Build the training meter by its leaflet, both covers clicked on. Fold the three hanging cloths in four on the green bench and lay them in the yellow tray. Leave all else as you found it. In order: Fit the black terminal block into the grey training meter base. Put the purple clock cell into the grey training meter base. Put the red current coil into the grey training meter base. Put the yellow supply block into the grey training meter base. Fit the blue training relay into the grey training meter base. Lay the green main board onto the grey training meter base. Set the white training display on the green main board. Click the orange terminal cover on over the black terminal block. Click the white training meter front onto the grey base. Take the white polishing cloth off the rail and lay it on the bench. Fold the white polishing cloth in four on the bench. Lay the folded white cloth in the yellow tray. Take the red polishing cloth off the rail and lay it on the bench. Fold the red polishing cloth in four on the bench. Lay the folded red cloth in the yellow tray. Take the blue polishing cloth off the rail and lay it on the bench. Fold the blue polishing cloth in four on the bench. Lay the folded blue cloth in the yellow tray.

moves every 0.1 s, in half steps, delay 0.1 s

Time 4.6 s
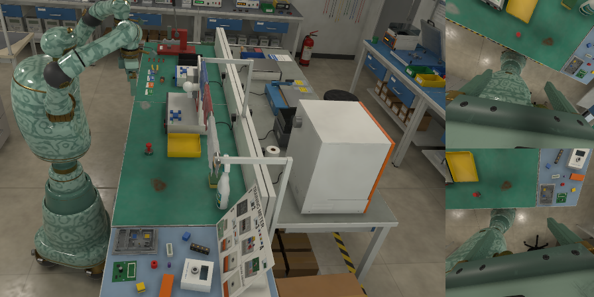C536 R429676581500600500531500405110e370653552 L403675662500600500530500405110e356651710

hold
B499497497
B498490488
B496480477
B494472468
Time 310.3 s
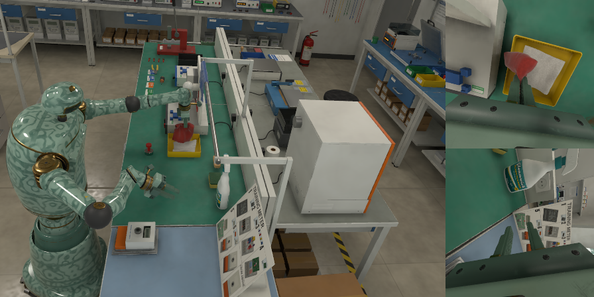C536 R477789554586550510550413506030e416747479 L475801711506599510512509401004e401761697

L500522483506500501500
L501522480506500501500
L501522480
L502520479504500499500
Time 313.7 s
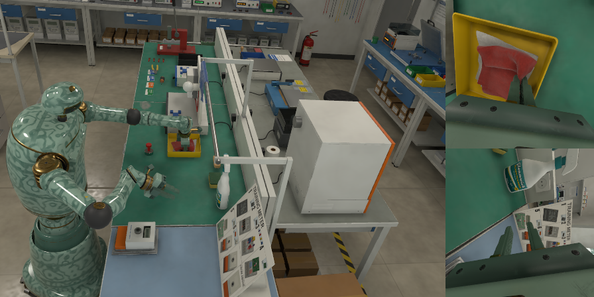C536 R477789554586550510550413506030e416747479 L477821686504597525513524404004e404774687

hold
hold
L499488506497500500500
L498476511494500499500
L497464520492502499500
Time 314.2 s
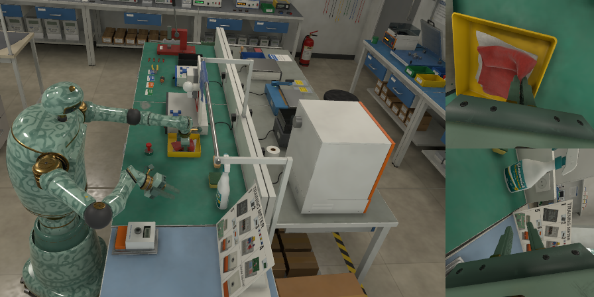C536 R477789554586550510550413506030e416747479 L477820686504597524513524404004e404773687

L495458523490502500500
L494456529492500499500
L495456531493500500500
L495456531493500500500
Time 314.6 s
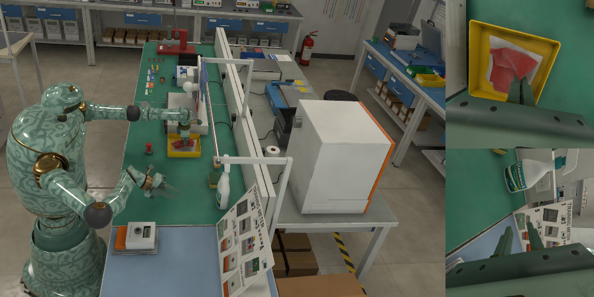C536 R477789554586550510550413506030e416747479 L477812691505598518512517402004e403770691

L495456531492500499500
L495454531492500499500
L494454526493500500500
L495450521494500499500
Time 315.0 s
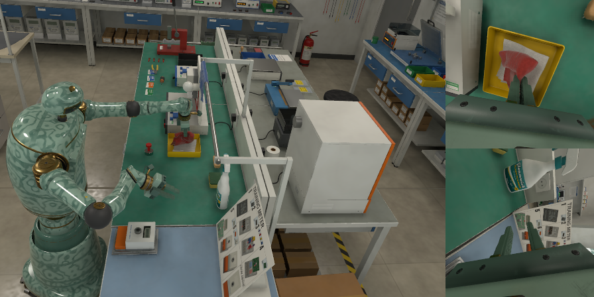C536 R477789554586550510550413506030e416747479 L476802698506599511512511401004e402764695

L496448515494500499500
L497446510494500499500
L496446505494500499500
L495448493494500499500
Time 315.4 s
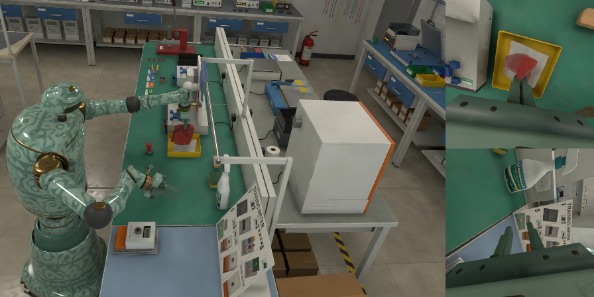C536 R477789554586550510550413506030e416747479 L475793701506600508512507401004e402759696

L497450482496500501500
L498460467496500501500
L499472454
L499486450497502500500
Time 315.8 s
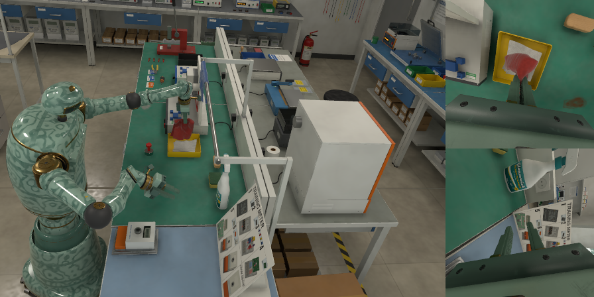C536 R477789554586550510550413506030e416747479 L475782696506600504512503401004e403753696

L499490447
L501494446497500500500
L499494444496500501500
L499500444
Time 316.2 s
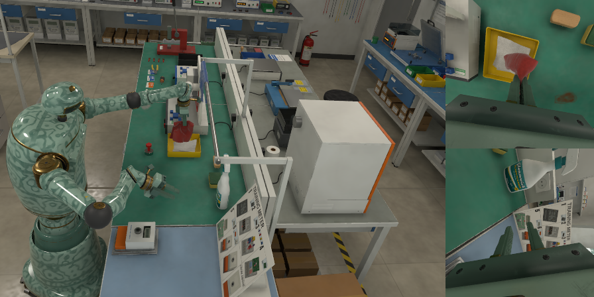C536 R477789554586550510550413506030e416747479 L475780685507600502511502401004e405752694

L501504446
L502508447
L500512448
L500514448e509516481
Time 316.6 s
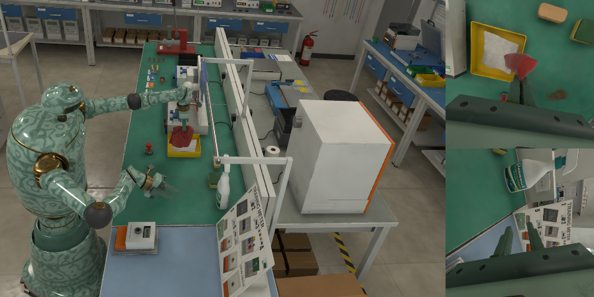C536 R477789554586550510550413506030e416747479 L475781675507600501511501401004e406753692

L500516448502500499500
L500518448
L500516451
L499514461
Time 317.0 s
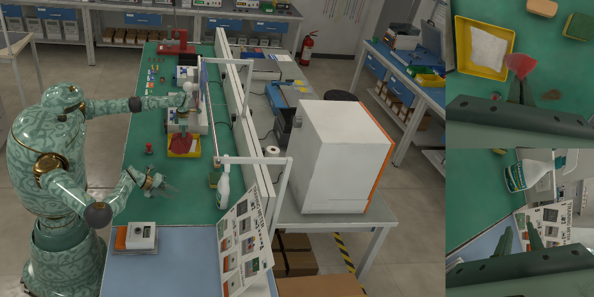C536 R477789554586550510550413506030e416747479 L476785664507600502511502401004e408755688

L498510472
L498504487
hold
hold
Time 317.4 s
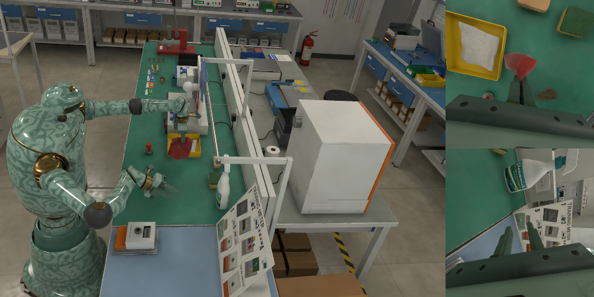C536 R477789554586550510550413506030e416747479 L476787658507600502511502401004e409756685

hold
L499506498
L499514496503500500500
L498524494
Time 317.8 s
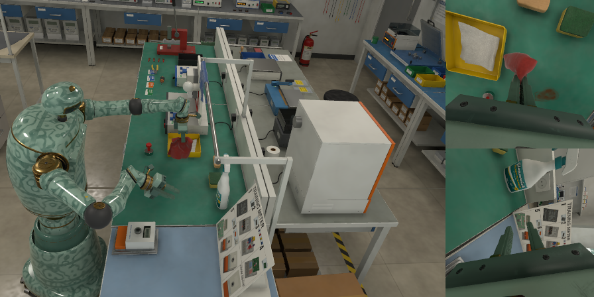C536 R477789554586550510550413506030e416747479 L476788658507600502511501401004e409757685

L500528493503500500500
L499532491503500500500
L499530491504500499500
L499530488504500499500
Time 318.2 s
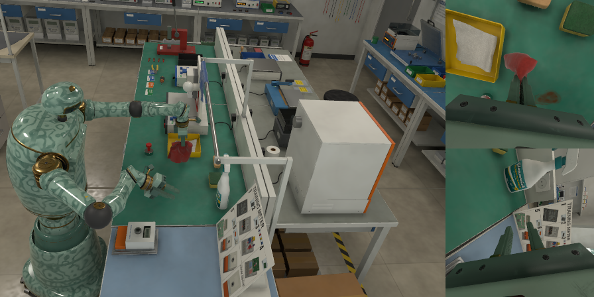C536 R477789554586550510550413506030e416747479 L476793656506600505511504401004e409760684

L500528486506500501500
L502526482506500501500
L502526479504500499500
L501526480504498499500
